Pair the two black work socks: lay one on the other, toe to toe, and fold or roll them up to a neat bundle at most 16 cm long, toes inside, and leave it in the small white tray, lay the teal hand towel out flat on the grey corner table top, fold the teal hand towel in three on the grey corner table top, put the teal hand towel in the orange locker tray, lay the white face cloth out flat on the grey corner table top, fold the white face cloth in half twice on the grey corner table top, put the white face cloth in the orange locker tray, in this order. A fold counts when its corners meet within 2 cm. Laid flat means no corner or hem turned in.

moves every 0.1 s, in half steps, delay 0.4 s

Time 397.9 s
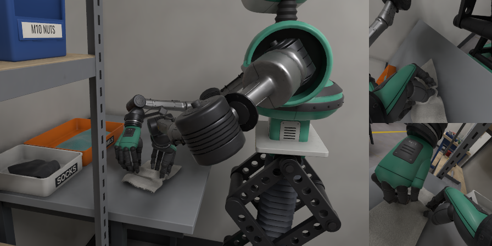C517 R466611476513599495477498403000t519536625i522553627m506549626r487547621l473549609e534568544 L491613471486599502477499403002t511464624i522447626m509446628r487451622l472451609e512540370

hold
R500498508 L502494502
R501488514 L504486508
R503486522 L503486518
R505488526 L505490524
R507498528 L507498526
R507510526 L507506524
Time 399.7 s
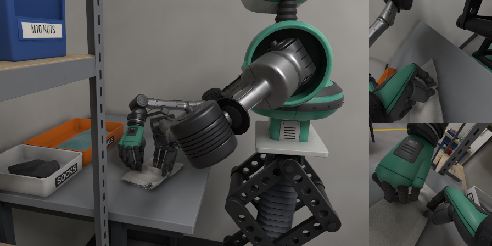C517 R467612483513599497477500403000t519536625i522553627m506549626r487547621l473549609e536569548 L492613477486599503477500403002t511464624i522447626m509446628r487451622l472451609e510543374

Rt499483499i499518496r502508498l502509498 Lt502522498i498481498m497482497r501490499
Ri500506499m500506499 Lt502513497i499486497m498486497r501494499
Rt499500500i500499500m500501500 Lt500503499m499490498
Rt500502500m500499500 Lt499491501i501504501m501502501r500502500l500504500
Rt500503500i500497500 Lt500476500i501515501m501510501
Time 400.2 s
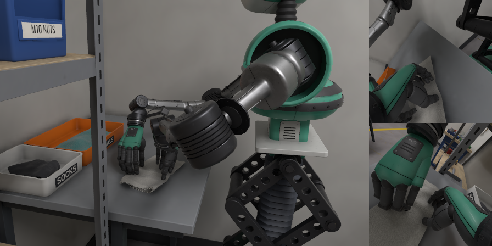C517 R467612483513599497477500403050t515514625i521579626m504579626r486580622l472581610e536569548 L493614477487599503477500403046t515485625i521423626m505424626r487424622l472418610e510544374

R500502500t501506500r500496500l500496500 Lt501464495i500522500m501514500r500503500
Rt501510500i500496500m500498500r500495500l500495500 L500500500t502466492i500521498m501513499r500503500l500502500
L500502500t501482495i500514498m500512499r500508500l500507500
Rt500505500m500498500r500497500l500497500 Lt500499500i500507499m500509500r500512500l500512500
R500502500i500498500m500498500r500497500l500497500 Lt499508504i500502501m500506501r500511500l500512500
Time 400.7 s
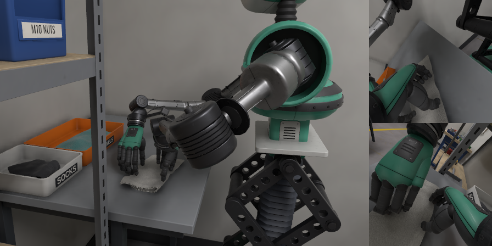C517 R467612483513599497477500403057t515510624i521583625m504583625r488583621l472584609e536569548 L493614477487599503477500403045t516480623i521421625m504418624r488421622l473420610e510544374

Rm500498500r500497500l500497500 Lt499509504i500500501r500508500
Rt500499500m500498500r500497500 Lt499508503r500505500l500505500
Rl500498500 Lt499505502m500502501r500504500l500504500
Lt499504502i500499501r500503500
Rr500499500 Lt500503501
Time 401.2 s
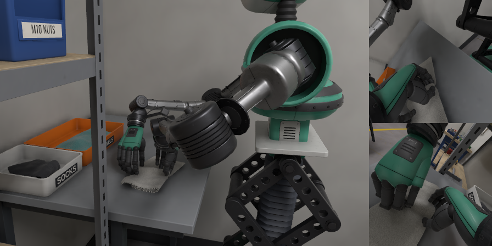C517 R467613483513599497477500403046t515519624i521579625m504580625r488577621l472578609e536569548 L493614477487599503477500403009t517460620i521437623m504433624r488433622l473431610e510544374

Li500500501r500502500l500502500
Lt500501500m500502500r500502500
Lr500502500
Ll500501500
R500490500 L498490500r500501500
R500472500 L498470500
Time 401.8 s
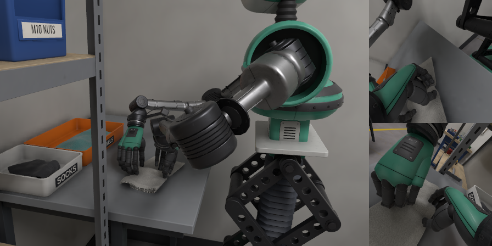C517 R467613483513599497477500403045t515519624i521579625m504579625r488573621l472575609e536569548 L493614477487599503477500403018t515470624i521437625m504436625r488440622l473439610e510544374

R500448500 L500444500l500501500
R500426500t500495500i500501500m500501500r500507500l500506500 L502422502e494468490
R500434500t500493500i500504500m500504500r500510500l500509500 L500430500t500506501i500494500m500494500r500488500l501493500e494470492
R500464500l500508500 L500462500t500511501i500488500m500488500l499485500
Lt500515500i500484500m500485500r500485500l500481500
Lt500513500i500487500m500486500r500485500l500483499
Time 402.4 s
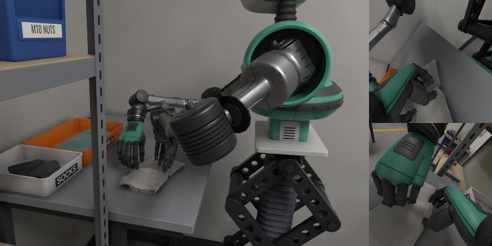C517 R467604483513599497477500403046t515517624i521579625m504579625r488575621l472577609e535567549 L492604477487599503477500403018t515470624i521437625m504437625r488442622l472440610e509540372

Lm500492500r500488500
Lt500504500
hold
hold
R500522506500514500500t500501500i500499500m500499500r500499500l500499500 L498524498500512500500t500499500i500501500m500501500r500501500
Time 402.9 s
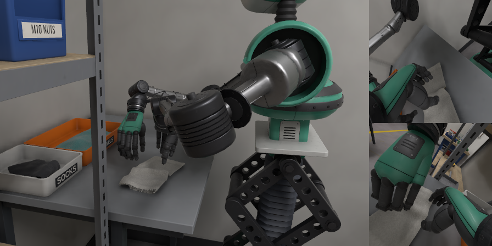C517 R467599483513599497477500403056t515512624i521582625m504582625r488583621l472585609e534566550 L492599477487599503477500403052t515486624i521419625m504420625r488421622l473418609e509538372

R499544512500524500500 L494546494500524500500
R501552512500520500500 L494554494500520500500
R502546508500510500500 L496548496500510500500
R502544502 L500544498
R500540500 L500540500
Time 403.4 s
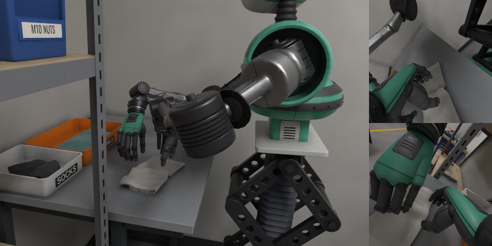C517 R467603484513599496470500405054t515512624i521582625m504582625r488582621l472584609e537568551 L492604476487599504470500405054t515488624i521419625m504419625r488418622l473416609e509539373

R500526498 L500524500
hold
Ri500500501
Ri501500501 L500504498
Rt499503501i501497501m500498501r500497500l500497500 Lt500497500i500503500m500503500r500503500l500504500
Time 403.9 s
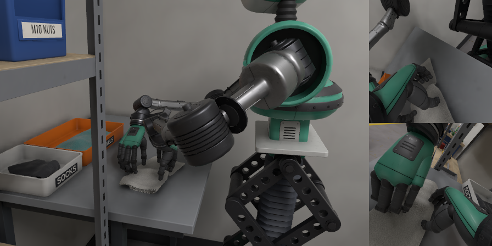C517 R467613485513599495465500406054t515512624i521581625m504581625r488582621l472584609e539571550 L491614476487599504465500406053t515487624i521419625m504419625r488418622l473416609e509543375

Rt499505501i500495500m500496501r500495500l500495500 L500504498t500495500i500505500m500505500r500505500l500506500
Rt499505500i500495499m500496500r500495500l500495500 L500506500m500505500r500505500l500506500
Ri500494500m500495500r500495500l500495500 Lt500495500i500505500m500505500r500505500l500506500
Rt500505499i500495500m500495500r500495500l500495500 Li500505500m500505500r500505500l500506500
Ri500495500m500495500r500495500l500495500 Lt501496500m500505500r500506500l500506500
Rt500504500i500494500m500495500r500495500l500495500 Lt501495500i501504500m500505500r500506500l500505500
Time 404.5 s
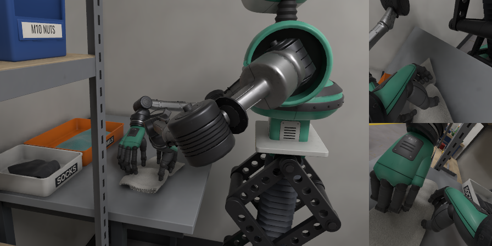C517 R467613485513599495465500406048t515515625i521577625m504578625r488578621l472579609e539571550 L491614476487599505465500406047t515485624i521422625m504423625r488423622l473421609e509543375

Rt499504500i500495500m500496500r500495500l500495500 Li501504500m500505500r500506500l500505500
Rt499504500i500495500m500496500r500495500l500495500 Lt500495500i500504500m500505500r500506500l500505500
Rt499505500i500494500m500496500r500495500l500495500 Lt500495500i500504500m500505500r500506500l500505500
Ri500494500m500496501r500495500l500495500 Lt500494500i500504501m500506500r500506500l500505500
Rt500505500i500494500m500496501r500495500l500495500 Lt501494500i500504501m500506500r500506500l500505500
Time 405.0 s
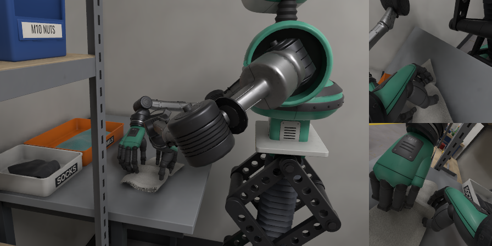C517 R467613485513599495465500406036t516519624i521570626m504570625r488570622l472571609e539571550 L491614476487599505465500406037t515480625i521428625m504430626r488432622l473430609e509543375

Rt500505500i500493499m500496500r500495500l501495500 Lt501494500i500505500m500506500r500506500l500505500
Rt499505500i500493499m500495500r500495500l501495500 Lt501493499i500507499m500506499r500506500l500504500
Rt499506500i500493500m500495500r500495500l500495500 Lt500493499i500506499m500507499r500506499l500505500
Rt499506500i500494500m500495500r500495500l500495500 Lt500494500i500505500m500506500r500506499l500505500
Rt499508499i500493499m500495500r500495500l500495500 Lt500495500i501504500m500505500r500506500l500505500
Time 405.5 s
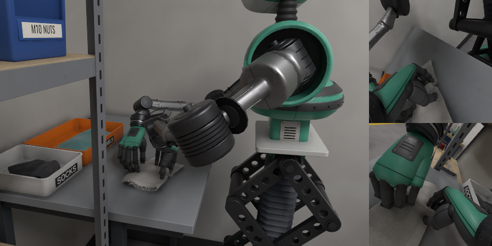C517 R467613485513599495465500406024t516524625i521563626m504564625r488562622l472563609e539571550 L491614477487599505465500406023t515474625i521434626m504437626r488441622l472439609e509543375

Rt499506499i500491499m499495500r500495500l500495500 Lt501494500i501504501m500506500r500505500l500505500
Rt500503499i499494499m499495500r500495500l500495500 Lt501492499i500505500m500507499r500506499l500505500
Ri499497498m500494499r500495500l500495500 Lt501496499i500506500m500507499l500505500
Rm500494499r500495500l500496500 Li500507500m500503499
Ri500498499m500494500 Li500507499
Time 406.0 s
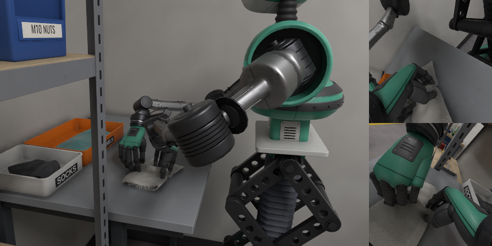C517 R467613485513599495465500406015t515528625i522558627m504557626r488554622l472556609e539571550 L491614476487599505465500406012t514470625i521441625m504444626r487448623l472446609e509543375

Rm500494500 Li500509498
Rt500510498i500495498m501497498 Lt502481495i499510496m501507497
Rt501525493i499487495m501494496 Lt504466487i498515493m501510495
R500504502t503538485i498481492m501490494 L500502496t506457479i498521489m501513493
R500484500t504539482i498479490m501488494 L500482494t506459480
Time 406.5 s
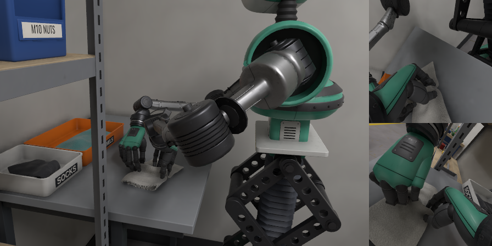C517 R467613485513599495465500406012t516527625i521556626m503552626r488547622l472549609e539571550 L491614477487599505465500406009t514471625i521448626m503447626r487451622l472451609e509543375

R498462498i497479490 L500458494
R498446496t504537482m500487493 L500442494t506460480i499523489
R498440496498498500500i497478490m499486493 L502438496m504513494
R498438496488494503500t504537482 L502438498490494502500t506460480
R498438496476490507500t504538481i497476489m502485493 L502440502480488505500t506459480e477474511
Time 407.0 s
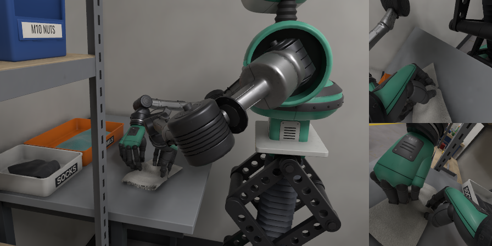C517 R467611485513599495465500406004t516533624i522554626m505552626r488547622l472549609e539571550 L491612476487599504465500406004t514467624i520448626m501449626r486451622l472451609e509543374

R500442498470488509500 L504440506476486507500i497523489e469474521
R500442498467486511500i497476489 L504440506476486509500m503513493
R500442496465488510500t504539481 L502440502474488509500t506458480
R498442494466492508500i497475489 L502440498474490507500m501514493
R498444494464496508500 L502442496472494507500r502507497
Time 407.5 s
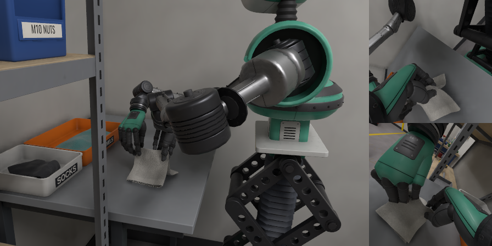C517 R467596483510598485470489405004t516534624i522554626m502551626r488547622l472549609e538569552 L491597475485599495470491405003t514467625i522449626m502449626r487451622l472451609e507537373

R498448494466498508500t504539481i497474488 L502446496474498507500
R498468498478500505500i497474488 L500466498482500503500t506457479i497523489
R498486500 L500486498m502514493
hold
Ri497473487 Li497522489
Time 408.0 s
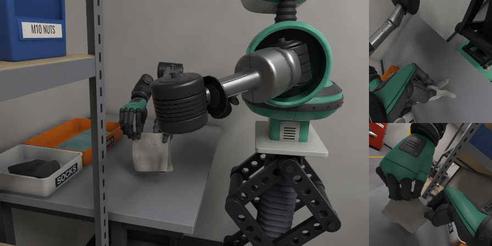C517 R467580480503589455480457412003t516534624i522555627m502551627r488547622l472549609e541572552 L491581474479593470479466409003t514468625i521449626m504449626r487452622l472451609e497530383

Lt507455478i497522489
Rt504539480
hold
hold
hold
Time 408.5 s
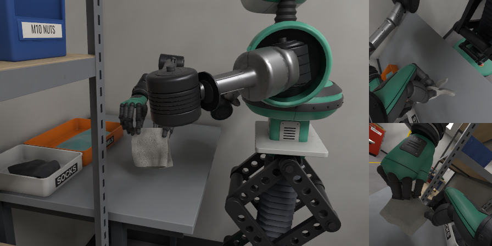C517 R467579480503588452480453414003t516535624i521555627m502551627r488547622l472549609e541572551 L491579473479592467479462410003t513469625i521451625m502451626r487453622l472451609e496529385

hold
R500500500
hold
hold
hold
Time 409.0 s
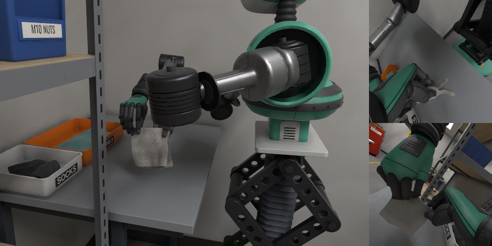C517 R467579480503588452480453414003t516535624i521555627m502551627r488547622l472549609e541572551 L491579473479592467479463410003t513468625i521451625m501451626r487453622l472451609e496529385

hold
hold
R503524514 L503524514
R507546528 L507546528
R510552549 L512550549
R513540563 L515538561
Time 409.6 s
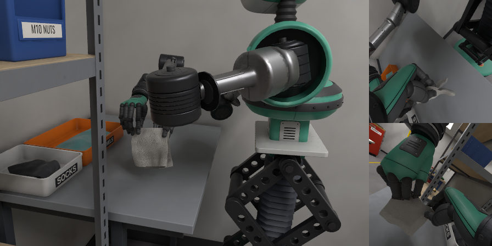C517 R467579480503588452480453414003t516535624i521555627m502551627r488547622l472549609e541572551 L491579473479592467479463410003t513468625i521451625m501451626r487453622l472451609e496529385

R517532571 L519530571
R517526575 L519526575e479516575
R518524577 L518524577e480514579
R518526579 L518526579e486516579
R518530581 L520530581e492520582
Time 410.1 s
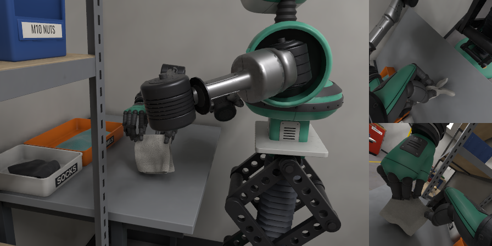C517 R469588490503587452480453414003t516535624i521555627m502551627r488547622l472549609e548575556 L494588483479592467479462410003t513468625i521451625m502451626r487453622l472451609e492536397

R518530583 L520528583
R520532583 L520532583
R520534581 L520534581
R518536579 L520536581
R516536577 L518536579
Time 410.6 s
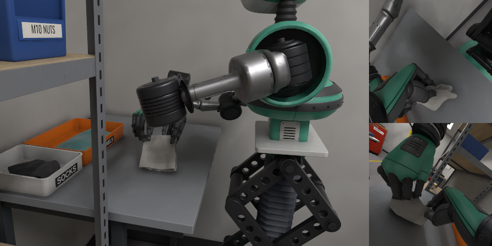C517 R473594507502588452480453414003t516535624i521555627m502551627r488547622l472549609e554575563 L498594501479592466479462410003t513468625i521451625m502451626r487453622l472451609e489539413

R517538569 L517536571
R515536561 L515534561
R514534553 L516532553
R512528549500500500500 L514528551
R510520547 L512520547
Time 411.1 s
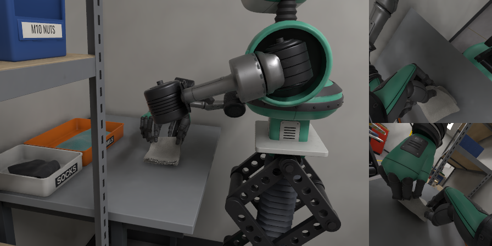C517 R478604530502588452480453414003t516535624i521555627m502551627r488547622l472549609e561573569 L503604523479592466479462410003t513468625i521451625m502451626r488453621l472451609e493545437

R510512547 L512512547
R510508547 L512506547
R510508543m504485492 L510504543
R507508528 L507502528
hold
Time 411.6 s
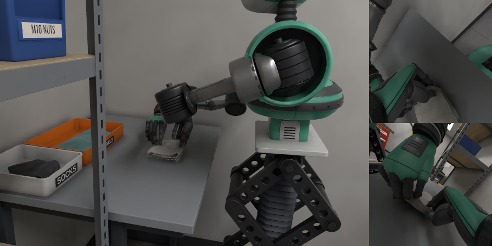C517 R481610542502587451480453414003t516535624i521555627m501551627r488547622l472549609e561572571 L506611535478592466479462410003t513468625i521451625m501450626r488454621l472451609e497547447

hold
hold
Rt503535483i498476490m503488493r499502500l500502500 L500500502t506460482i498519491m503510494r501502499l500498500
R500504502t501518493i499493497m502501497r499511501l499507501 Lt504478491i500502498m502499497r500492500l499490501
R502504504t499497499i500508498m501513498r499520500l499518501 Lt502500498i500487501m502483501r499480501l499483501
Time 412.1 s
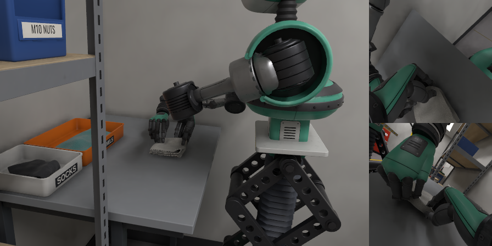C517 R483611550502587451480452414004t516535624i521555627m502551627r488547622l472549609e561570573 L508612544478592467479462410003t513468625i521451625m501450627r488454621l472451609e501548455

Rt499489500i500514498m501517498r500520500l500517500 L500498502t502509499i500482500m502483499l500483500
Rt498486501i500516499m501515499r501512499 L500498504t502512500i499482499m502486498r501488499l501490499
R500500500t499489500i500511498m501510499r501506500l501507499 Lr501492499l501492499
Rt500495500i500502499m500502500l501505499 L502498502t500503501i500497500m501497500
R502500502t500496500i500498500r500501500 L502500502r500497500
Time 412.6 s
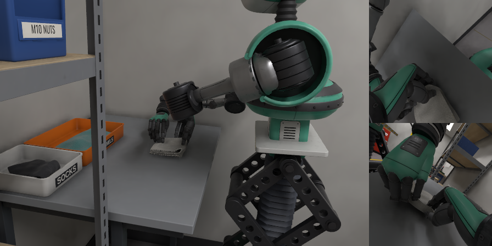C517 R483612551502587451480453414012t516533624i521561626m503561625r487562622l471562610e561570574 L508612544478592467479462410011t514467624i521442626m503439627r487440622l471438610e502548456

R502500504t500500501i500502501m500501501r500499500l500501500 L502500504t500499500
R502496504t500510499i500499500m500499500l500499500 L500496504i500501500
R500478502t501518496i500494499m500497499r500498500 L500478502e492484502
R500456502t501518495i500492498m500495498l500498500 L498458498502500498500
R500444506502500500500t501507498i500496499m500497499r500497500l500497500e509486520 L493444484508500496500
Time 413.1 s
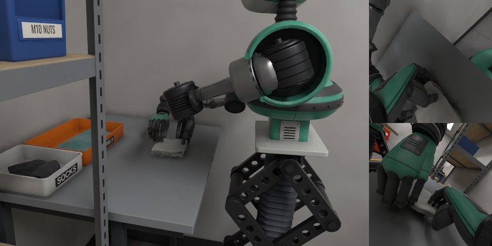C517 R483612551502588452480453414032t515524624i521572625m504572625r488571622l473572609e561570574 L508611544478592467479462410034t515478625i521429626m504429625r488429621l472428609e502547456

R499446512504500500500t499493503i500502501m500500501 L485442467516498495500
R499458514508502500500t499491503i500503501r500498500l500498500 L474454449526496491500
R499472514512504501500r500498500l500498500 L469470435533496487500
R501480516514504501500t500499500i500500501m500499500r500498500 L465478424537496488500
R501482518514504503500t500490501i500501500m500501500r500505500l500505500 L466480422539496488500
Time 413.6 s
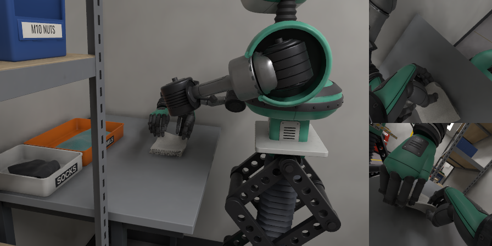C517 R483605552502588452480454414011t516541620i521567624m504568624r488568622l473570609e563569576 L508605544479593469478465409032t515477624i521429626m505429625r488429621l472427609e499544454

R501484518512502503500 L465482426539496488500
R501486518512502503500l500504500 L463488430537496486500
R503490518512502501500r500501500 L457496436537496486500
R503494516512504501500 L451506444539498488500
R503498512510502502500 L444516451539500488500
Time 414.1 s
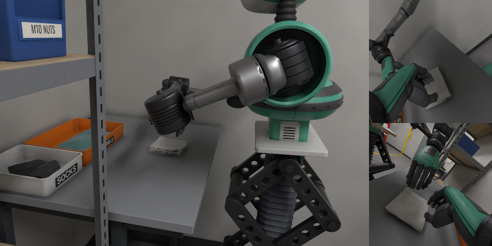C517 R483597556501592461478462410023t515531623i521570625m504569625r488567622l472569609e565566580 L501596529488599496480494402032t515477624i521429626m505429625r488429621l472427609e493549424

R506500508510502502500 L438522457539500488500
R506502508510502502500 L432528463541498490500
R506502508510502502500 L432530465541498490500
R506500508508502502500 L432532465541498490500
R506500508508502500500 L432532465541498490500
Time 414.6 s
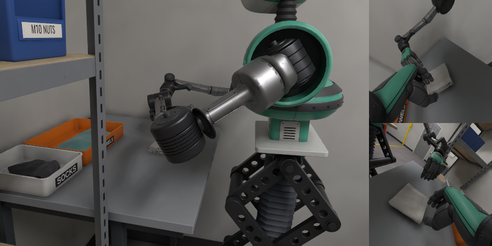C517 R484595561498596472477472407032t515524624i521571625m504570625r488571622l472573609e568563583 L489595515501595532483532407032t515477624i521429626m505429625r488429621l472427609e502554394

R506502510510502500500 L432534465541498490500
R506502508510502502500 L435532469538498492500
L459520480526498495500
R500500502
L500502500
